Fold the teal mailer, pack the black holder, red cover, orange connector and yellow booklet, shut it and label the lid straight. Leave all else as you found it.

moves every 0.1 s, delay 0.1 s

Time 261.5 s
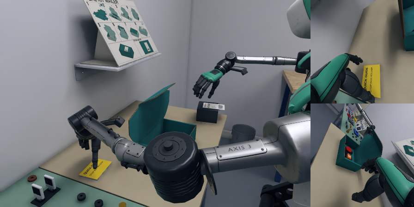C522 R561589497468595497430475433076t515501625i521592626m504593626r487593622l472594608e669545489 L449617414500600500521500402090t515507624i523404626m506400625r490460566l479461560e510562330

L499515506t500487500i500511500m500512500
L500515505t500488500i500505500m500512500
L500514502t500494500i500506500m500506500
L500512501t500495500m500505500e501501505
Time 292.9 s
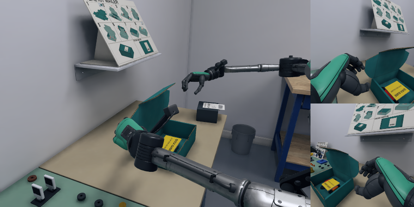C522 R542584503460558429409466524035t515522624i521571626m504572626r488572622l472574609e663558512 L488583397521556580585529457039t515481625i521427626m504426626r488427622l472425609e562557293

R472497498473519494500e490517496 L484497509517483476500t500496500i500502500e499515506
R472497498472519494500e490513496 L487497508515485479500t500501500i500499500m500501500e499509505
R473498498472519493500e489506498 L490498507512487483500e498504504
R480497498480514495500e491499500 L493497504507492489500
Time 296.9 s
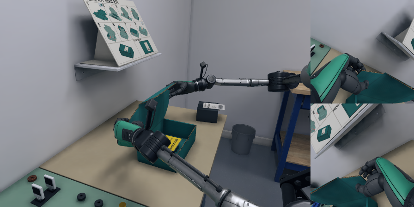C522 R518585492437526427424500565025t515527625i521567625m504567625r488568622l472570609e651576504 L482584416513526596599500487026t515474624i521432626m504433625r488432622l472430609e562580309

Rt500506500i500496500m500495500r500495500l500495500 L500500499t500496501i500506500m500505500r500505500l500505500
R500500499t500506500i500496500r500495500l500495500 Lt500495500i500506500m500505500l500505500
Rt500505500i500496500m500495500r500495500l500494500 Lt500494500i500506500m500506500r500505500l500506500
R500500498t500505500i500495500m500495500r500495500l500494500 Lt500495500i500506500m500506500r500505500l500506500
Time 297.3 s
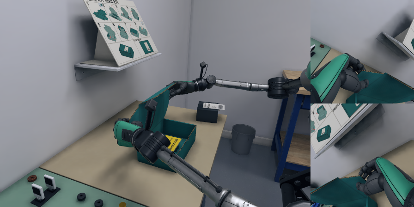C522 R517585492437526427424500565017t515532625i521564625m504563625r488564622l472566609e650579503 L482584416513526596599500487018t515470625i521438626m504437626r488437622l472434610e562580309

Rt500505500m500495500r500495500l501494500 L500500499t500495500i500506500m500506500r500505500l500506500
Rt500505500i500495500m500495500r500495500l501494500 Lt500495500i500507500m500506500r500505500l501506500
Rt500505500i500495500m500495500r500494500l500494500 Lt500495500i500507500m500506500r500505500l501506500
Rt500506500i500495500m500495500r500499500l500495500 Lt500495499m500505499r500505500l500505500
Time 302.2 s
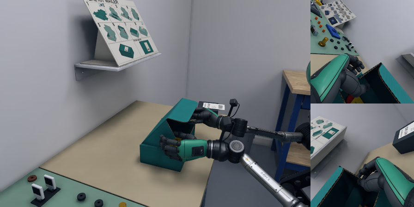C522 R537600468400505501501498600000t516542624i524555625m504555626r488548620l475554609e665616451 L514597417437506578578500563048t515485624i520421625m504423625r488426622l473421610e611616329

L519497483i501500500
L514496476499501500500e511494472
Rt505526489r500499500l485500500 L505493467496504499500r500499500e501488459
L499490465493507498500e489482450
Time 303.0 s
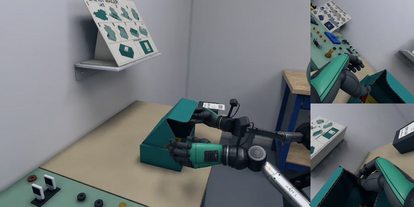C522 R537600468400505501501498600000t516542625i524555625m504555626r488548620l475554609e666616451 L522592402451521585587507549054t515488624i521419625m504419625r487418622l473416609e608606302

L500481504480517498500
L501479504479517499500e448449476
L501476505478516500500e451449485
L501474507477515500500
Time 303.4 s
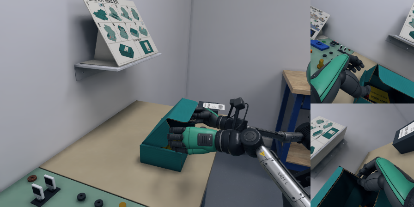C522 R537600468400505501501498600000t516542625i524555625m504555626r488548620l475554609e666616451 L524585404475549583597516519054t515488624i521419625m504419625r487418622l473416609e582584289

L500472511477513500500
L500473515476512501500
L500474522476511501500
L500475528475510501500
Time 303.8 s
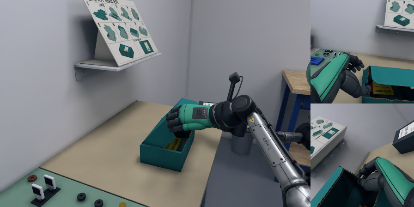C522 R537600468400505501501498600000t516542625i524555625m504555626r488548620l475554609e666616451 L524576407487571569598520498054t515488624i521419625m504419625r487418622l473416609e570576294

Rt506525488i496481491r500499500l484500500 L500478534475509500500
L498481538474509499500
Ri498482492m501487493 L497485540474508498500
Ri503486494r500498499 L496488541475508497500
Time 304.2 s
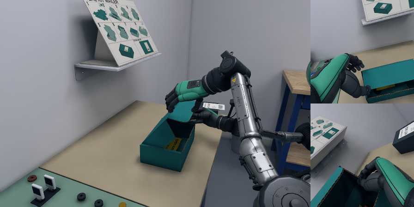C522 R537600468400505501501498600000t516542625i517554625m504555626r488547621l474555610e666616451 L525568419495591541596515478054t515488624i521419625m504419625r487418622l473416609e553572319

L496491540475508496500
Rt505526488i502486494m500489494r500499500l483500500 L496496540477508496500
Rt503525488i499484493 L499508541483506497500e500476551
L501519538490503498500
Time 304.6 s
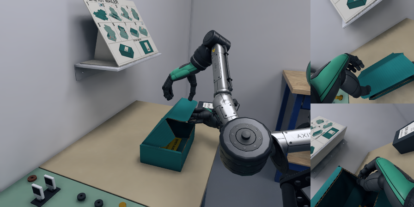C522 R537600468400505501501498600000t518541625i521554625m505555625r488546620l474555609e665616451 L524565436504600504593498463054t515488624i521419625m504419625r487418622l473416609e546557352

Rr500501500l484498500 L500517523
L499508508
Rt502525489i500485494l484498499
Rr500499500
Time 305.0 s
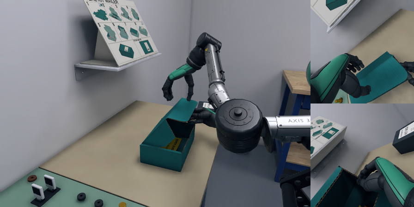C522 R537600468400505501501498600000t518541625i520554625m505554625r488547621l474555610e666616451 L525570444505600497592494462054t515488624i521419625m504419625r487418622l473416609e547557357

hold
L499500501500500500500
Rt502525489r500501500 L499502500
L501509498500499500500
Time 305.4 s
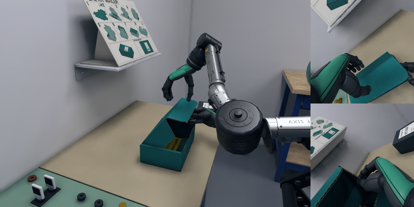C522 R537600468400505501501498600000t517541625i520554625m505554625r488546621l473556609e666616451 L525570444505600498592495462054t515488624i521419625m504419625r487418622l473416609e547557357

L502517496501497501500
Rt501525489r500499500 L503521496501497502500
L504521496501498503500
L503519497501499504500
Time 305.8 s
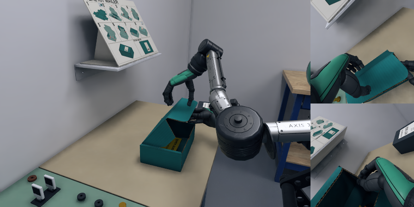C522 R537600468400505501501498600000t517541625i520554625m505554625r488547621l473556609e666616451 L525576443503600499593496464054t515488624i521419625m504419625r487418622l473416609e547560355

L502515498502499505500
Rt500525489r500501500 L501509500
hold
L500503500i499501501m499500500
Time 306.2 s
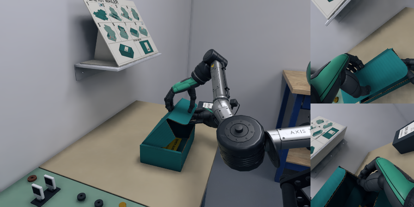C522 R537600468400505501501498600000t516541625i519554625m505554625r488547621l474556609e666616451 L526581442498600501594503465055t515488624i521418625m504418625r487418622l473416609e548564352

Rr500499500l483498499
Rt501524490i500486494m500490495l484498500 Lt501499501m500501500
Rt500512496i500493498m500495498l495498500 Lm500501500
Rt500499500i500501500m501500500r500501500l501500500
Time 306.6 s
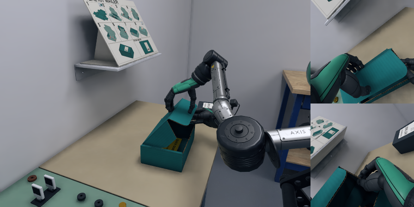C522 R537600468400505501501498600000t516541625i519554625m504554625r488547621l473556610e666616451 L526582442498600501594503465055t514488624i520418626m504418625r487418622l473416609e548564352

Rm501501500r500502500l500501500 Lt501499500
Rt500499500i500502500m500502500r500503500l499504500 Lt501498500r500502500l500502500
Rt500499500i500502500m500502500r500504500l499502500 Lt500493499i500503499m500502500r500505500l500505500
Rt500497500i500503500m500503500r500504500l499501499
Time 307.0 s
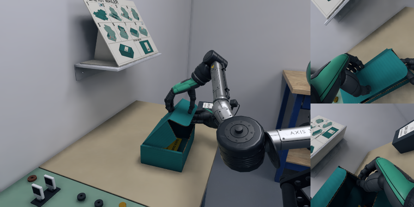C522 R537601468400505500500499600002t516539625i519556625m505556626r488548621l474558610e666616451 L526582442498600501594502465054t515488625i520419626m504419625r487418622l473416609e548564352

Rt499491499i500509499m500509499r499515502l498509499 Lt500493499i500504500m500503500r500505500l500504500
Rt499486499i501515499m499515499r500516501l498517499 Lt500494500i500504500m500504500r500504500l500504500
Ri501510500m499510500r500511500l499514499 Lt500496500r500504500
Ri501504501m499504501r500508500l500505500 Lt500498500r500504500l500503500
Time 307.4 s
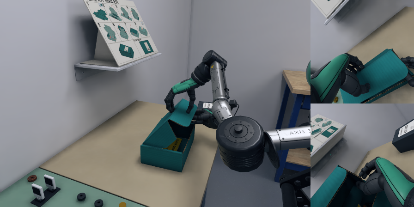C522 R536602468400506500500499600020t516531624i519565625m505566625r487562622l472568609e666616451 L526582442498600501594502465046t515482624i520421626m504421625r487424622l473422609e548564352

Rt500498500r500505500l501498500 Li500503500m500503500r500501500l500503500
Rm500499500 Lr500501500
Lt500501500
Li500501500
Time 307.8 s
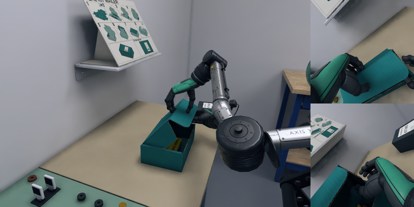C522 R536602468400506500500499600030t515524624i520569626m504569625r487570622l473572609e666616451 L526582442498600501594502465043t515481624i520423625m504423626r487426622l473426609e548564352

R500499500 Lm500501500r500501500
R501498500
R501496500
R501494501
R502492500
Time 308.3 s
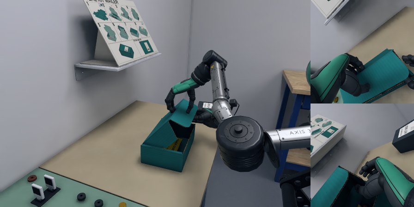C522 R537601468400506500500499600030t515524624i520569626m504569625r487570622l473572609e666616451 L526582442498600501594502465044t515482624i520423625m504423626r487427622l473426609e548564352

R505493499
R512495496 Lt500501500
R519497494
R524497494e523497502
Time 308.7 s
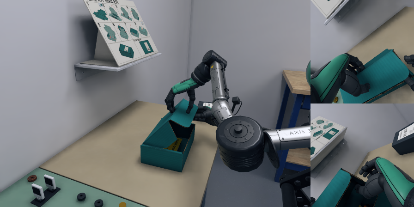C522 R540598467400506500500499600030t515524624i520569626m504569625r487570622l473572609e667616451 L526582442498600501594502465044t515482624i520423625m504423626r487427622l473426609e548564352

R526497499
R520497514501496498500
R509498533503490495500
R488499540506482492500e504479567
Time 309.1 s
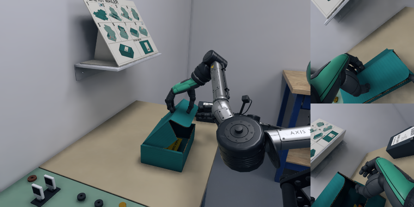C522 R549598469400508497497498600030t515524624i520569626m504569625r487570622l473572609e677614453 L526582442498600501594502465045t515483624i520423625m504423626r487427622l473426609e548564352

R466502535509475488500e484467585 Lr500501500
R454503528510473486500e469456586
R453501524509474486500e463450573
R456501520508477488500e461447559 Lt500504500i501496500m500495500r500491500l500490500
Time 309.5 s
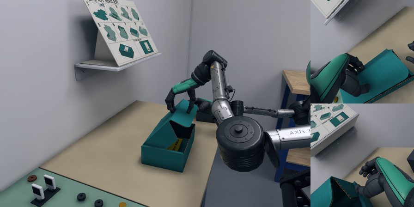C522 R535600481409525467463490593030t515524624i520569626m504569625r487570622l473572609e673602483 L526582442498600501594502465045t515483624i520423625m504424626r487428622l473426609e548564352

R463500516507481490500e463450544
R469500512506484491500
R473500507505486492500 Lt500502500i500498500l500498500
R473500505505486493500 Lt501502500
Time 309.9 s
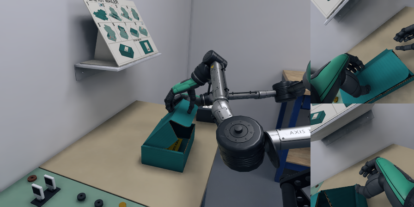C522 R521601486425540447439489579030t515524624i520569626m504569625r487570622l473572609e658583501 L526582442498600501594502465052t515486624i521420625m504419626r487419622l473417609e548564352

R475501503505487493500
R478500502505489494500
R481502496504490495500
R483502495504491496500
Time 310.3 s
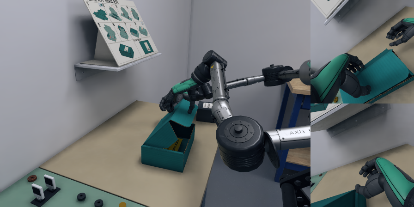C522 R511602486440549437424490565030t515524624i520569626m504569625r487570622l473572609e641560508 L526582442498600501594502465054t515488624i521419625m504419626r487419622l473416609e548564352

R483502496504492496500
R483501500505493495500
R483500501506492495500
R477501493509487493500e450463463
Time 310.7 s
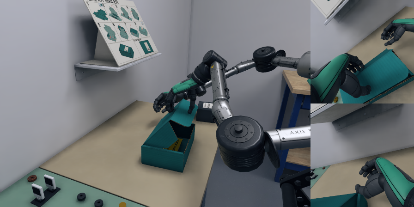C522 R506602486448555434418491557030t515524624i520569626m504569625r487570622l473572609e628545504 L526582442498600501594502465054t515488624i521419625m504419626r487419622l473416609e548564352

R469503479512480490500e443482450
R467507466516477487500e445502445 Lt500500501
R473516459517479486500e456521449
R486522465513485490500e474525465
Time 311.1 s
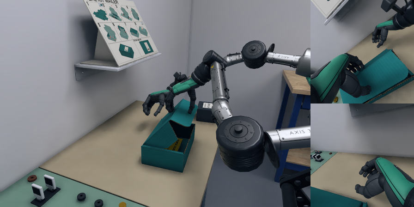C522 R495605477476572435405496531030t515524624i520569626m504569625r487570622l473572609e607537487 L526582442498600501594502465055t515488625i521419625m504419626r487419622l473416609e548564352

R501528479507493495500e493520490
R508523494 Lt499500500
R506513500
Lt499500499
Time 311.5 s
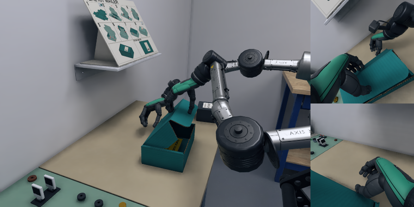C522 R495614469487579440402500521029t516525624i520569626m504569625r487570622l473572609e601545479 L526582442498600501594502465055t515488625i521419625m504419626r487419622l473416609e548564352

Rt499499500
Lt500499499
R501501499t498498501
hold
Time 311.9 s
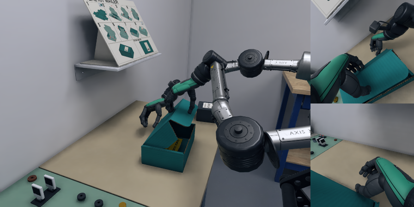C522 R495615469487579440402500521029t516526624i520569626m504569625r487570622l473572609e602545479 L526582442498600501594502465055t515488624i521419625m504419626r487419622l473416609e548564352

hold
Rt498497500
R500501499 L500502500501500504500
R500501498500499500500 L502506499503499509500
R501501497t498497500 L503510499504498512500t500499501
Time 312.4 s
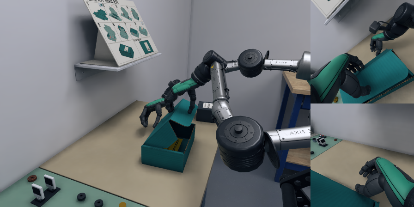C522 R495615469487579440402500521029t515526625i520569626m504569625r487570622l473572609e602545480 L526582442496600502594504466055t515488624i521419625m504419626r487419622l473416609e548565352

R501501497500498501500t499497500e502505503 L503512499505497514500
R501500497500498501500t499497500e502505503 L502514500505498514500
Rt500497500e501505503 L502518500504499513500t501500500
R500500498500499500500t500497500 L502520500504500512500
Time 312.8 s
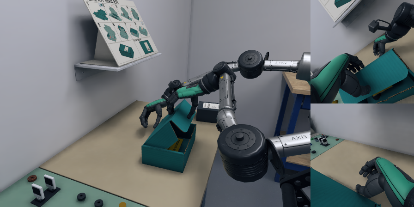C522 R496615468489579440402500519029t514525624i520569626m504569625r487570622l473572609e602546480 L526586442478597507592523469054t514487625i521419625m504419626r487419622l473416609e549568348

Rt501497500 L503523499504500512500e502509490
L503522499504500512500t502499500
Rt502497501 L504522499503500512500
Rt502496501 L504522498504500512500
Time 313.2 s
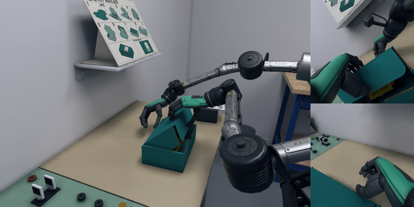C522 R496615468489579440402500518029t514525624i520569626m504569625r487570622l473572609e602547480 L527594442463592512587539471055t514489624i521418625m504418626r487419622l473416609e550572345

L505521498504500513500
L504517498504500511500m501501499
Rt502497500
L500504500t501497500i500501500
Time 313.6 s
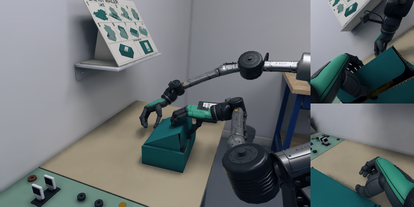C522 R496615468489579439402500518030t514524624i520569626m504569625r487570622l473572609e602547480 L529601441448584517579555474056t515489624i521418625m504418625r487419622l473416609e552576343

hold
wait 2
Lt501496500
L503503499500501500500i499502500m500501501
Rt501496501 L508507497
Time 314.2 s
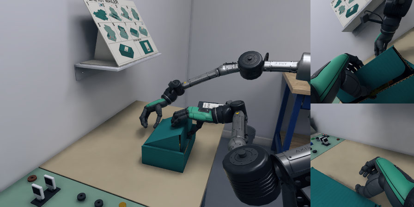C522 R496615468489579439402500518030t515524624i520569626m504569625r487570622l473572609e602547480 L529602441447583518579556474056t515488624i521418625m504418625r487419622l473416609e552577342

Rt501496501 L511509496498502495500
Rt500498500 L508505497496501488500
Rt500501500 L503500498494500482500m500504499e497494502
L501498500493500480500t500496500i500505499
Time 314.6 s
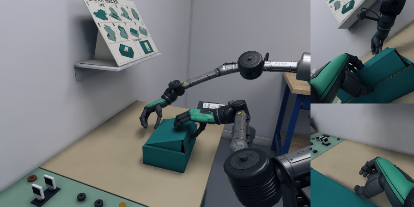C522 R496615467489579439402500518033t516522625i520569626m504569625r487570622l473572609e602547480 L532604440459590515585543470055t516487624i520417626m504416626r487418622l473416609e552577342

Rt499502500 L501498500493500480500t499499500
Rt499502500 L501500500493500480500t499501500i501503500m499504500
L500502500493500479500t499502500
L499504500493500479500
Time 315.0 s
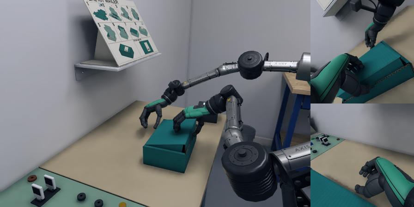C522 R496615468489579439402500518031t515524625i520569626m504569625r487570622l473572609e602547480 L533604440482598506593519467052t515486624i521421625m504418625r487418622l473416609e551575344

L500508500494500483500i500499500m500504499
L500513500496500488500t500501500i500498500
L501514499498500494500i500498500
Li500498500m500499500e500499499
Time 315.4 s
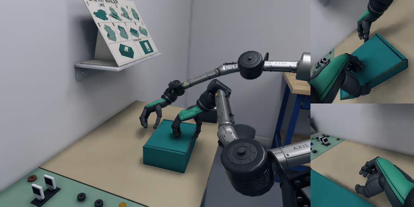C522 R496615468489579439402500518030t515524625i520569626m504569625r487570622l473572609e602547480 L534608439504600499594496467052t515487624i521420625m504421625r487418622l473416609e551575347

L500505499499500499500m500498501
Lm500498501
Li500499501
Lm501498500
Lm501497500
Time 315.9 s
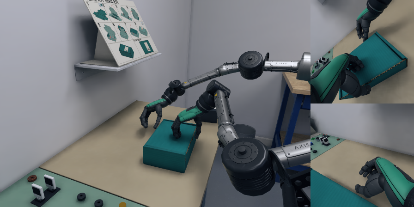C522 R496615467489579440402500518030t515524625i520569626m504569625r487570622l473572609e602547480 L534608439504600499594496467053t515487624i521419625m504420625r487418622l473416609e551575347

L500505500
R500496501t500502500i501498500m500498500r500498500l500498500 L500501499t500497500i500502500m500503500r500503500l500504500
R504477503501501501500t500506499i500497500m500499500 L501483496499504500500t500495500i500505500m500509500r500505500l500506500
R510459507503503502500t500502500i500498500m500498500 L500465491499509501500t500495500i500505500m500510500r500505500l500506500
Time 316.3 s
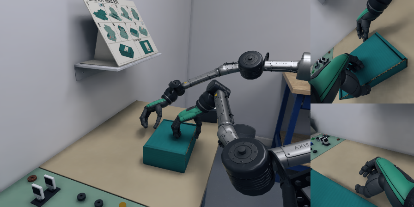C522 R496614468489579440402500518028t515525625i521568626m504568625r487569621l473571609e603544482 L534608439504600499594495466052t515486624i521419625m504420625r487420622l473419609e551574346

R527463513506504505500m500499500 L493465486500518502500t500496500i500505500m500505500r500506499l500506500
R544482517508504507500 L487483482500526503500t500496500i500505500m500503500r500505499
R555496521510504508500 L480496479500531504500t500496500r500504500
R558499523511505509500 L477499478500534504500t500499500i500501500m499500500
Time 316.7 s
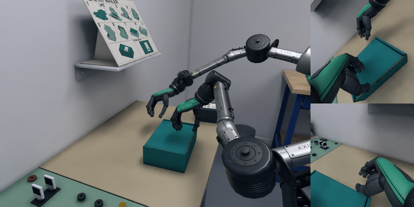C522 R505603473481582446403492523025t515527625i521567626m504567625r487568621l473570609e614529493 L532598434501600498584498446040t515481624i521426625m504428625r487426621l473425609e549571339

R561500524512505510500 L475498476500535504500t500492498i500504499m500503499
R563500524513505510500 L475498475500536504500t500498500i500501500m500500501
R563500524513505509500 L476498475500536505500t500493499i500504500m500501500
R562501524512505509500e576521520 L476498475501536505500t500502501i500499501m500499501
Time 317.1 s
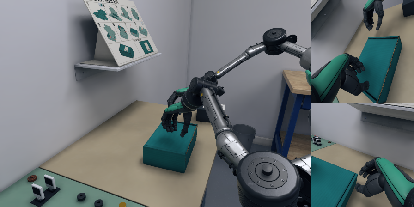C522 R532602484463586465408472528025t515527625i521567626m504567625r487568621l473570609e647525509 L521597424493600499543501410032t515476624i521430625m504429625r487428622l473426609e551567320

R562502524512505509500e584538514 L475499475500536504500i500499500
R563502525512505510500e591548502 L475499476500536504500m500499500
R562502525512505510500e591553488 L477499478500534504500
R562501526512505510500e587551474 L480498480500530504500
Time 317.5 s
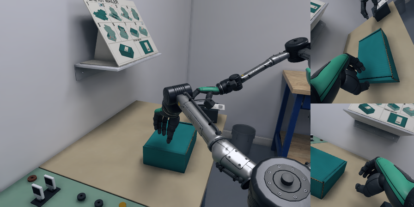C522 R553602493451585480414457528025t515527625i521567626m504567625r487568621l473570609e673537513 L512597415489599503501503400033t515477624i521429625m504429626r487428622l473426609e551566316

R563502526513505509500e583546459 L487499486500521503500
R564503528513506509500 L494499493500511502500
R563503526513505510500
R563504526513505510500 L500500500
